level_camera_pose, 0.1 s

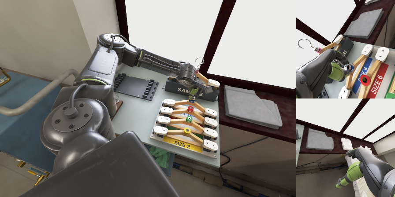R 516 239 154, 0 100 0, 81 0 59, 96, tips 15 -12 123, 21 106 124, 4 106 125, -13 107 122, -28 104 102. L 237 514 475, -1 100 0, -76 0 -64, 15, tips 16 -33 123, 24 -64 125, 5 -61 124, -9 -40 59, -21 -40 54. Base. Head 54 48. Camera 639, 0 74 67, 100 0 0
R629560288500600500581500559096t500500500i500500500m500500500r500500500l500500500 L559628369499600500424500436015t500500500i500500500m500500500r500500500l500500500 B500500500 E500500

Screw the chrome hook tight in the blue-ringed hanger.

L559628369499600500408499461000t503469486i497519493m500513494r500499498l500500499
